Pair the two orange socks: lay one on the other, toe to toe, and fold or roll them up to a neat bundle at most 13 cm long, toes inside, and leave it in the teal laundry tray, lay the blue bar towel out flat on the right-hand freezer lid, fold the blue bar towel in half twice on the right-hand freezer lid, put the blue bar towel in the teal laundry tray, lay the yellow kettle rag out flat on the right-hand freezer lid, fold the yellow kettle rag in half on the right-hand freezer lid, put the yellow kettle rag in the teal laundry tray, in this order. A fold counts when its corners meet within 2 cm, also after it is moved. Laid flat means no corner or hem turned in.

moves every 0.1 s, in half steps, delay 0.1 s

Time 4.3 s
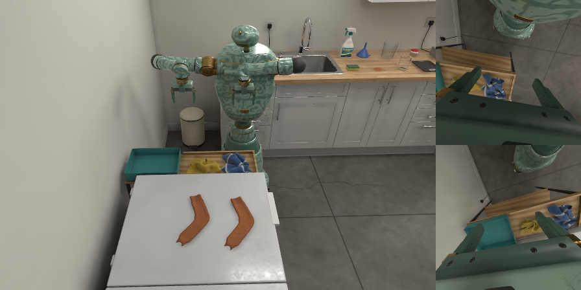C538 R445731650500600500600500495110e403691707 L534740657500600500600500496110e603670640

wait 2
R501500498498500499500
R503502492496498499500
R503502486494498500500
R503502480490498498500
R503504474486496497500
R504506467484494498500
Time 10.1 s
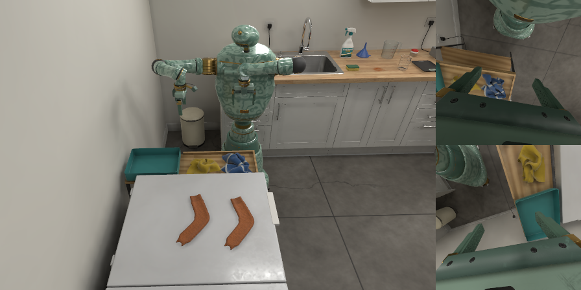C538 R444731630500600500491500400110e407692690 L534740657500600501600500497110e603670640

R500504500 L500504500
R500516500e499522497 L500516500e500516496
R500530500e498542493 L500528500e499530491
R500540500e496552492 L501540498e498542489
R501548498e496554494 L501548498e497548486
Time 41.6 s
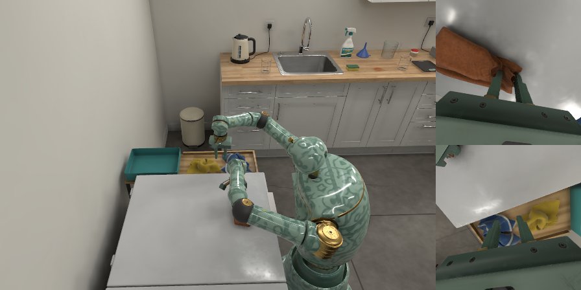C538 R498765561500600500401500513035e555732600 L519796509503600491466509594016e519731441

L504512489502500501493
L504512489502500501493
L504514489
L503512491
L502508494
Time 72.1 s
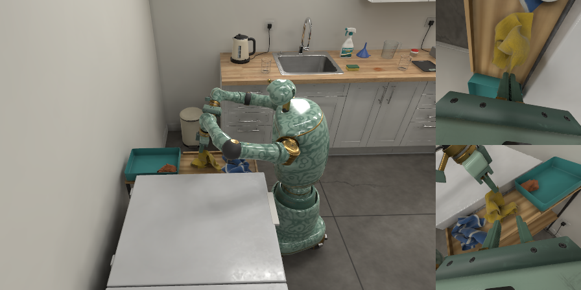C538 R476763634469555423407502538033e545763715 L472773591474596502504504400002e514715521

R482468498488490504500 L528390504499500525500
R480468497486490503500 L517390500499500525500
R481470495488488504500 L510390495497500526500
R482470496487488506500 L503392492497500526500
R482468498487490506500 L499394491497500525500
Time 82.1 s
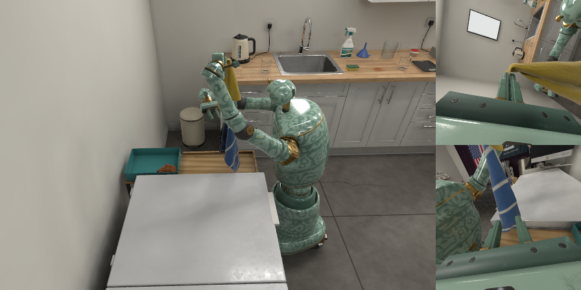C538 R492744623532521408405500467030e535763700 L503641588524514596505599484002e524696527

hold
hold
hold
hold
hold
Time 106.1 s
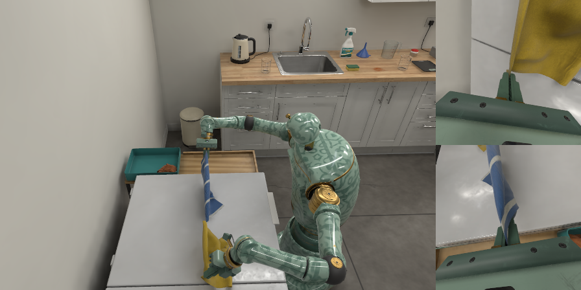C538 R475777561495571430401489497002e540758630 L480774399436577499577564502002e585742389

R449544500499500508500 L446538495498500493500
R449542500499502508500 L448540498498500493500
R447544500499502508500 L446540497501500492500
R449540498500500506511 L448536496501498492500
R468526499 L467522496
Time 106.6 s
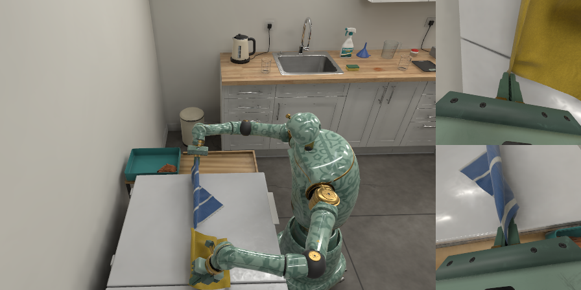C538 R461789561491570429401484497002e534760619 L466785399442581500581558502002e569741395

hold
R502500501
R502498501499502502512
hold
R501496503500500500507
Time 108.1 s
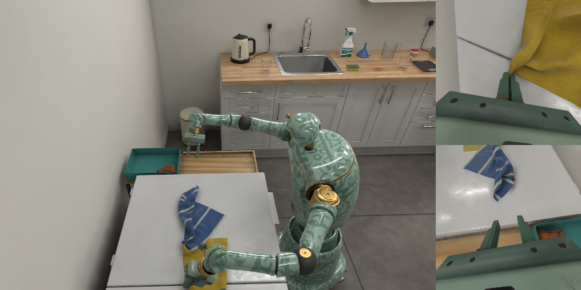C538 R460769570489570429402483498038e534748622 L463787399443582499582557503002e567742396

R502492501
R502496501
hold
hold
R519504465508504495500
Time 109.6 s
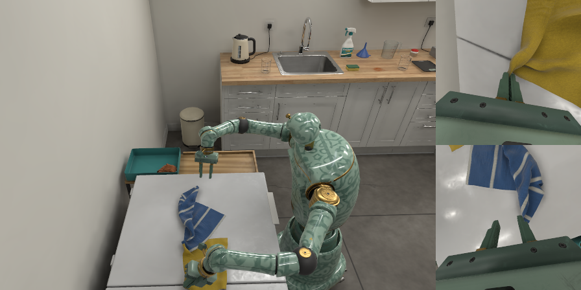C538 R480774528493593463402500521039e527742601 L463787399443582498582557503002e567741396

R544510414522518491500
R546510417522518493500
R546508417524518494500
R544508414524518494500
R544508414523518496500
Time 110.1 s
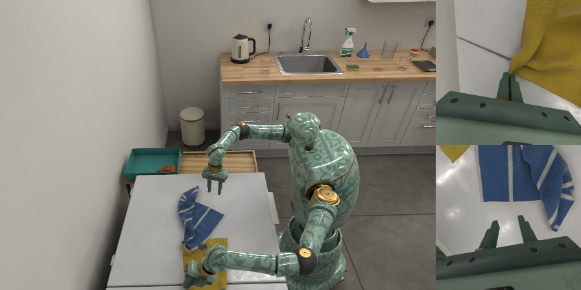C538 R492777505496599484407502537041e527735573 L463787399443582498582557503002e567741396

R542508420522516498500
R539508429520516499500
R526504452513510500500
R513500477506504500500
hold
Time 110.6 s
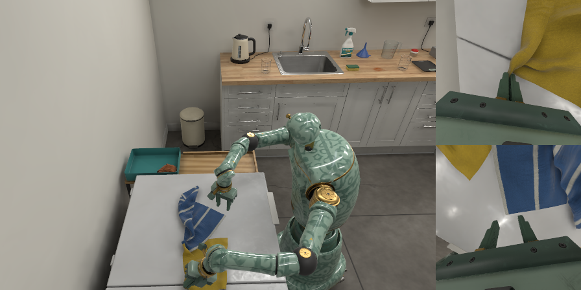C538 R500779487497600502413497549041e535732550 L463787398443582499582557503002e567741396

R503500499
hold
hold
R497524501
R494550500500502500500
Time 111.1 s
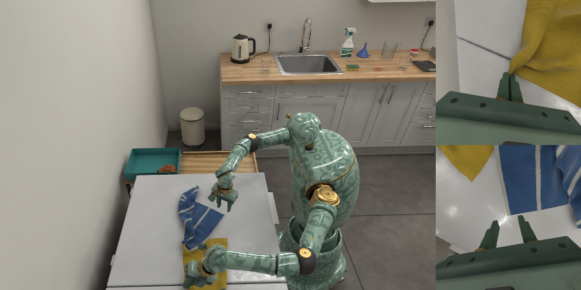C538 R501779486497600502413497549041e535733549 L463787399443582499582557503002e567741396

R490562498
R492558499
R496550499
R498540499
R500522500e499522504
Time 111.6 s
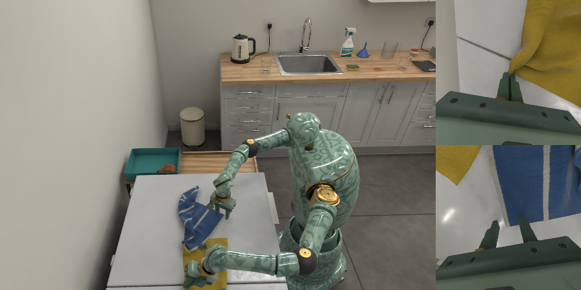C538 R499794486498600502413497550041e534742549 L463787399443582499582557503002e567741396

hold
hold
R500508500500500500500
R500508500500500500491
R497508501
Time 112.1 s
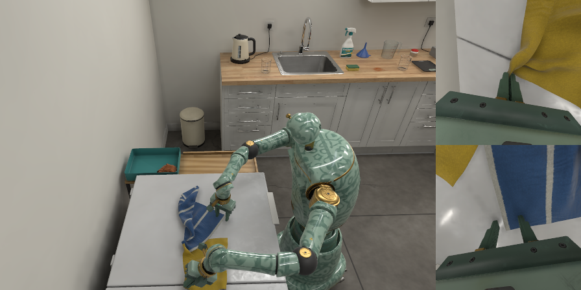C538 R498795486497600502413497550041e534743549 L463787399443582498582557503002e567741396

R497508503500500500490
R494508504
R494508504499500497490
R493508506501502498490
R494508504500500500494
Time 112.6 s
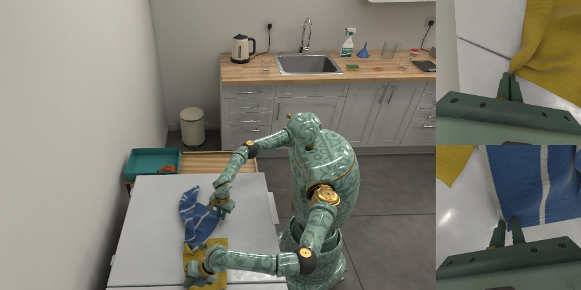C538 R497795487497600501413497550013e534743549 L463787399443582498582557503002e567741396

R492508505500500500500
R493510506499500497495
R492510505
R492510505500500500500
R494508504
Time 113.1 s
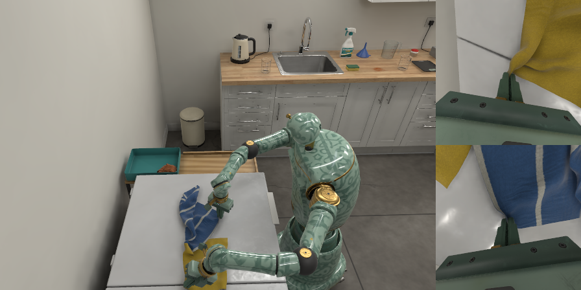C538 R496795488498600501413498550002e534743549 L463787399442582498582558503002e567741396

R495504502
R494492504
R493480506
R495468507
R497466508
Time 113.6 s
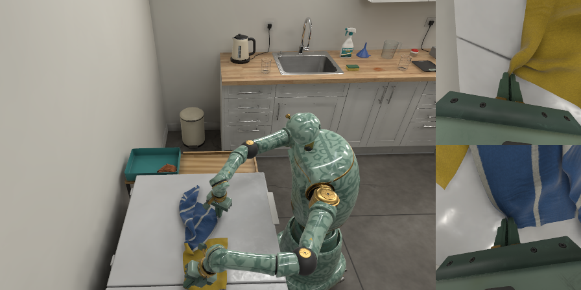C538 R494793489497600501413497550002e534740550 L463788399443582499582557503002e567742396

R499478504
hold
hold
hold
hold
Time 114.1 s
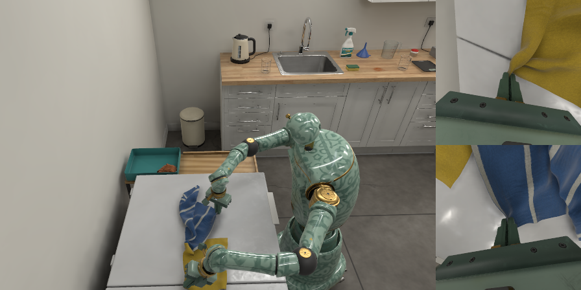C538 R494789489498600501413497550002e534739550 L463787399443582499582557503002e567741396

R490482509500498506500 L495482509499500504500
R476466519500494513500 L488466515500500506500
R469454527500492517500 L484452520501500509500
R466450528499492519500 L484446522500500511500
R463444531501492522500 L480442525500500513500
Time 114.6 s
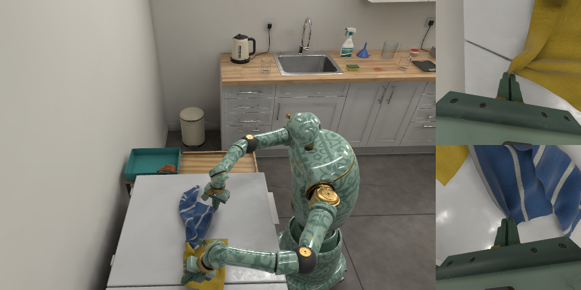C538 R489782493488599501412489546002e532733556 L460780402439579499579561503002e566739396

R460440534502492524500 L479436528499500515500
R454434538501490526500 L476430530499500515500
R451430540500488528500 L476428530498500516500
R451426542502488529500 L476424532498500516500
R450424543504490529500 L475422533500500517500
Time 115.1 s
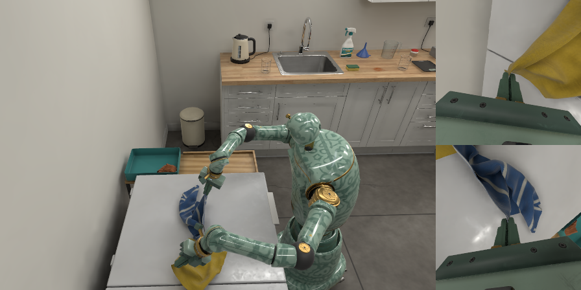C538 R477765503465594500413468537002e531723567 L454763409429570498570571502002e563735399

R447422545503490531500 L473418533500500517500e484472515
R445420546505488532500 L471416534499500519500
R444418548505488532500e503478539 L471414532498500518500
R444418548505490532500 L471414532498500518500
R443418550507490532500 L473414533499500519500
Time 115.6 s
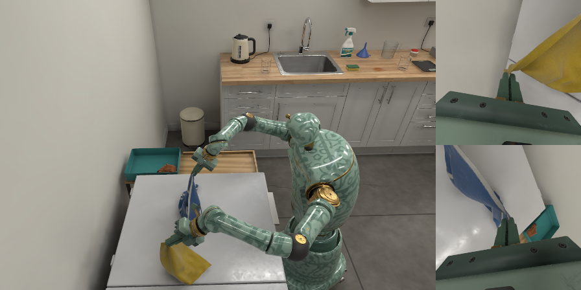C538 R462743516441581499422443527002e531716577 L446741418419558498558581502002e558728404

R443418551507490534500 L472416530499500519500
R443418551507490534500 L472414530499500519500
R443418550507492532500 L472414530499500519500
R446418548507492532500 L474416529499500519500
R446422548509492533500 L476420525498500518500
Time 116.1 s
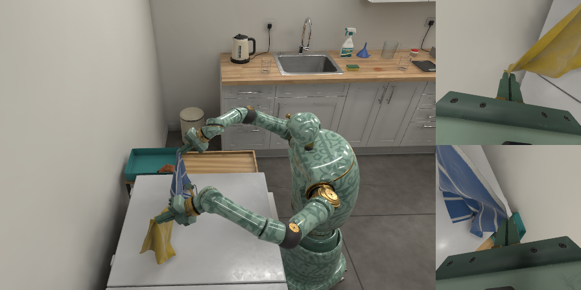C538 R447722529420560499440421516002e533711585 L438718426410544498544590502002e552721412

R449426547508494531500 L476422525498500518500
R449428547509496529500 L478424526500500517500
R453430542509494529500 L479430522501500515500
R457434542507496526500 L480432520499500515500
R460440539506496524500 L482438519499498515500
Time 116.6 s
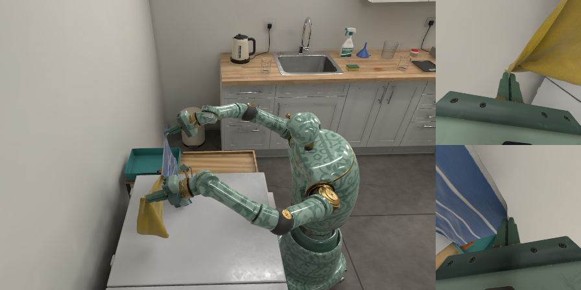C538 R434703541407538498462408506002e533711588 L432699433405531498531595501002e546715422

R462446535506496524500 L485444518500498513500
R468454529506498519500 L488452515498500510500
R475462523505500517500 L490460511499500508500
R486474514 L493474506500500506500
R495488507502500505500 L499486502
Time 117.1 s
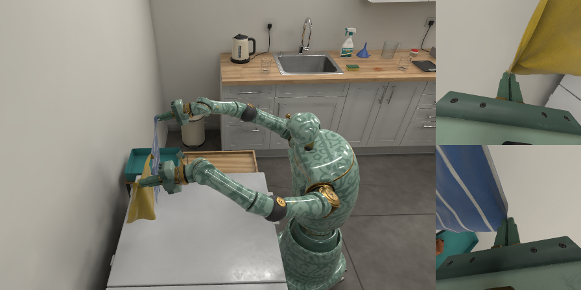C538 R425691550403522497478402500002e533711586 L427687437402522497522598501002e543711430

R499494502 L502494501
hold
L502498501
hold
hold
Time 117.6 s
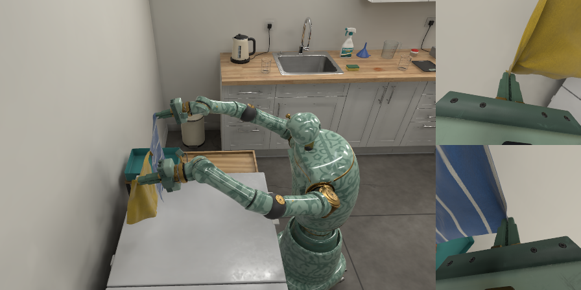C538 R424691550402521497479402499002e533711586 L427686437402521498521598501002e543711431

hold
hold
hold
hold
hold
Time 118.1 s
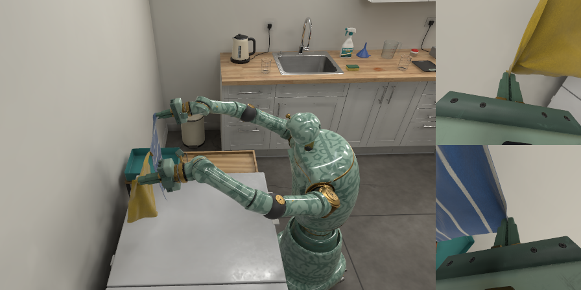C538 R424691550402521497479402499002e533711586 L427686437402521498521598501002e543711431

hold
hold
hold
hold
hold
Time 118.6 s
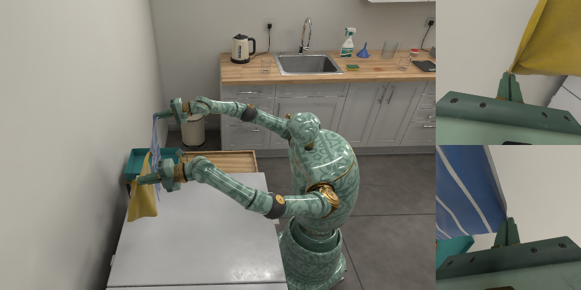C538 R424691550402521497479402499002e533711586 L427686437402521498521598501002e543711431

hold
hold
hold
hold
hold
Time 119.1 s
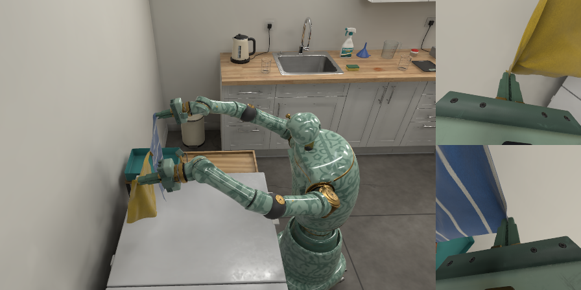C538 R424691550402521497479402499002e533711586 L427686437402521498521598501002e543711431

hold
hold
hold
hold
hold
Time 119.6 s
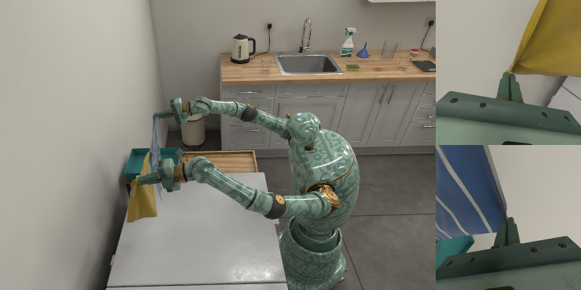C538 R424691550402521497479402499002e533711586 L427686437402521498521598501002e543711431

hold
hold
hold
hold
hold
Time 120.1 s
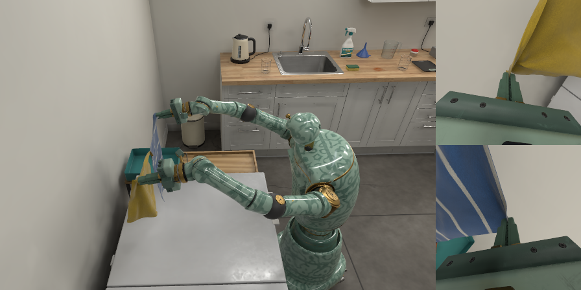C538 R424691550402521497479402499002e533711586 L427686437402521498521598501002e543711431

hold
hold
hold
hold
hold
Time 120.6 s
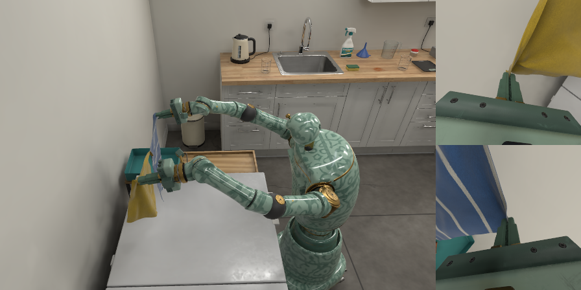C538 R424691550402521497479402499002e533711586 L427686437402521498521598501002e543711431

hold
hold
hold
hold
hold
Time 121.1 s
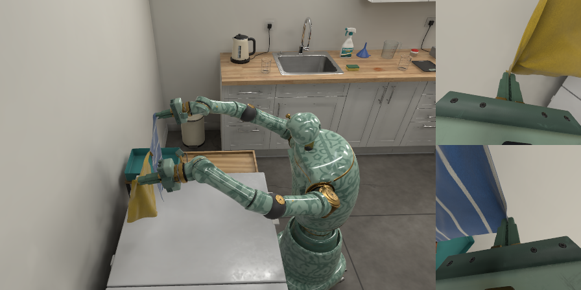C538 R424691550402521497479402499002e533711586 L427686437402521498521598501002e543711431

R506500500 L506478500
R511502498 L512458502
R515500499 L515446506
R516500497501500498500 L514446503
R514504497 L515452501501500498500
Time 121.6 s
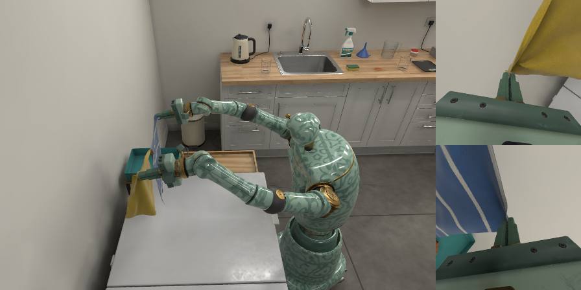C538 R426691550402521498479402499002e534710589 L429677438402521498521598501002e543705438

R516508497499500497500 L518458502499500497500
R525516501500500496500e506492530 L530480505500498496500
R535524502501500492500 L542506503501498492500
R540530500502500490500 L550522497502500490500
R551540500501500485500 L562534499500500487500
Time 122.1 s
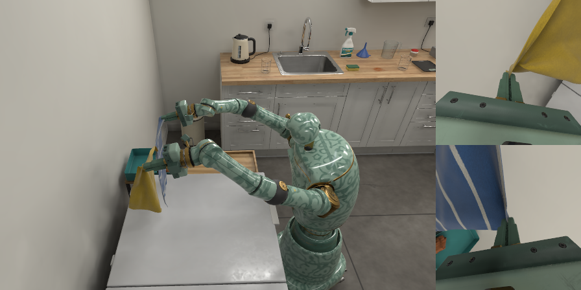C538 R432696549403526497474403499002e535709597 L436673438403526497526597501002e548703432

R568554506501500481500 L581552504500500483500
R574560506501500479500 L590562505501502479500
R569562504502500477500 L584566503503502475500
R557562502501500475500 L572568501501500473500
R552562504501500473500 L565570503501500473500
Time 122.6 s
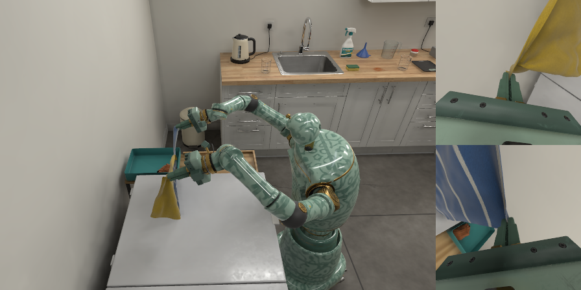C538 R449710549409541497459409499002e539708609 L456687439409541498541591501002e560707413

R552560504501500473500 L565566503501500473500
R554558503501500473500 L565566503501500473500
R552558502501502473500 L565566503501500473500e533506474
R552558502501502473500 L563566502501500473500
R564560504501500473500 L580570502500500470500
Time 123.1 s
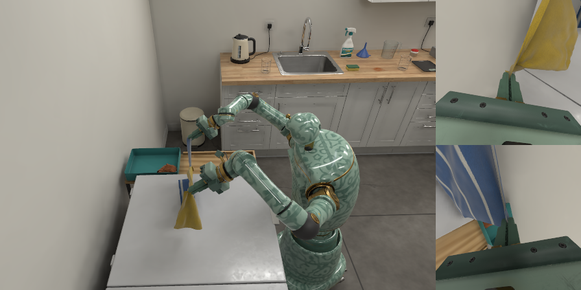C538 R462726550421562498438421499002e540708613 L473704439421561498561579502002e569709405

R585562506502500471500 L603576504501500468500e537528464
R609566506502500467500 L630580505502500467500e543540458
R630570505502500465500 L654586505501500462500e548550456
R629570507502500465500 L655588506501500462500e549552460
R617568507502500467500 L640588507500500464500
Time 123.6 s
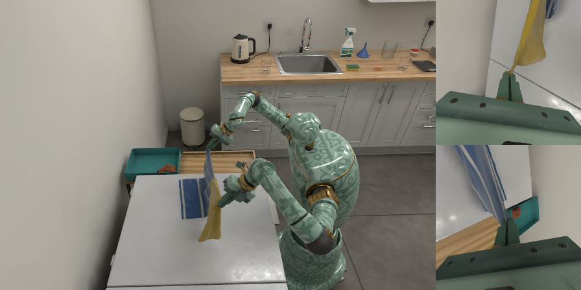C538 R489744551441581498419441498002e543710621 L504724440441580498580559502002e580720395

R592566504502500471500 L613584505501500468500
R571564503501500473500 L588580505501500473500
R559562502501500475500 L575580504503500475500
R552560502502500477500 L570578502500500477500
R548558503503500475500 L565576503501500475500
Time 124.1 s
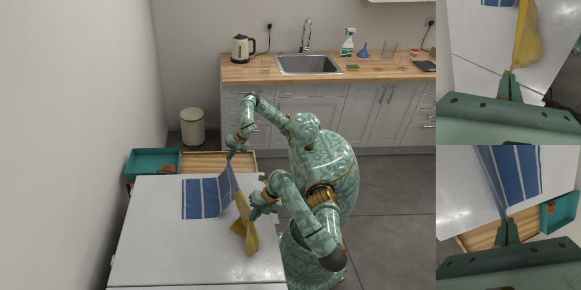C538 R510762551462593499407462497002e542716623 L530746441461592499592539503002e590730389

R544556501501500473500 L557572502502500471500
R538552501501502468500 L546570502502500467500
R531548503500500464500 L540566502500500464500
R527546501501500462500 L536564500501500462500
R527546501501500462500 L535562502501500462500
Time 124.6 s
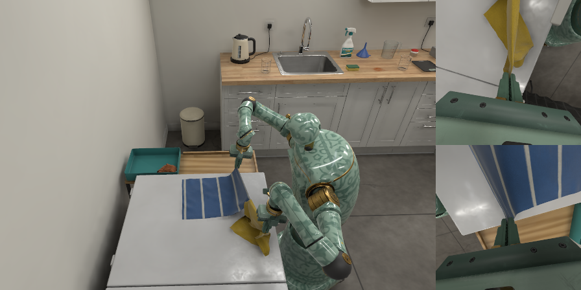C538 R520776552490599500401490497002e538724623 L543765441489599499599511503002e591736388

R525542501502500467500 L533560502502500467500
R527540501501500473500 L532558501501500473500
R527536501501500479500 L532554501501500479500
R527534501501500485500 L532552501501500485500
R527532501500500489500 L530550500502500490500
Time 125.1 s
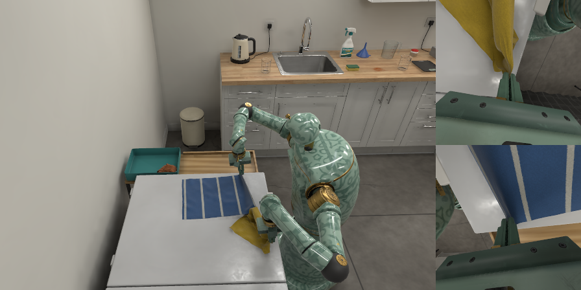C538 R527787552515599501401515497002e535732622 L552780441515599500599485503002e592740387

R527530501501500492500 L530550500501500492500
R527524501501500492500 L530546500499500491500
R529514502499500491511 L530542500499500491511
R525506503499500491500 L525528503501500492500
R516500502500500494512 L516510502500500494517
